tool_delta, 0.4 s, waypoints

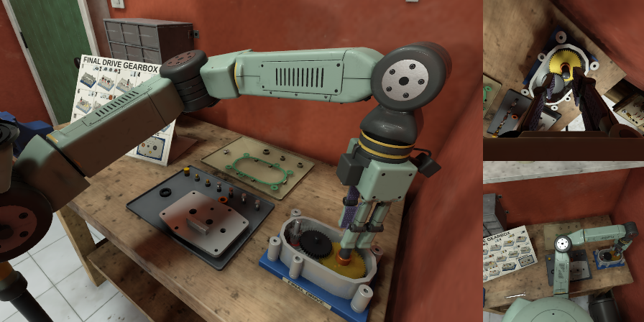R 194 307 282, 0 100 -1, 3 -1 -100, 31. Base. Camera 432, 2 54 84, 100 -4 0

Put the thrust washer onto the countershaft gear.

R452399508500499444500 B500500500
